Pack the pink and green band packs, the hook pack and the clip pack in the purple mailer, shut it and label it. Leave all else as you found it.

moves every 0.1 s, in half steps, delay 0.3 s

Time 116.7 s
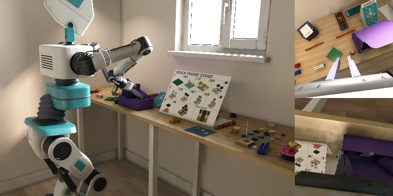C512 R492594704562559552437499577002e495509631 L433577754534590528545510411030e344522770

L534476507511534512540
L541472506513540513540
L542468507516544512540
L544468509518546513540
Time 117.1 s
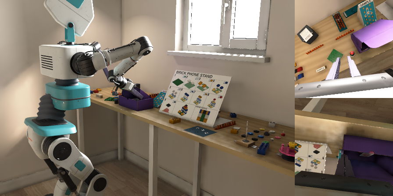C512 R492594704562559552437499577002e495509631 L435575754534590528536515408030e346519770

L544468509517546515540
L543468506517546515521
L543470503518546513500
L544474497518544513500e540476489
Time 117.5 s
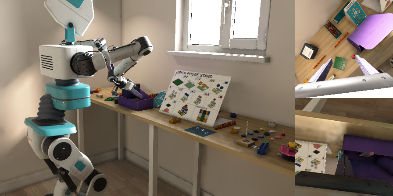C512 R492594704562559552437499577002e495509631 L444568756533590527503528404107e354516770

L554478482516540512500
L563482464513536510500
L567488445511532509500
L569496434510528506500
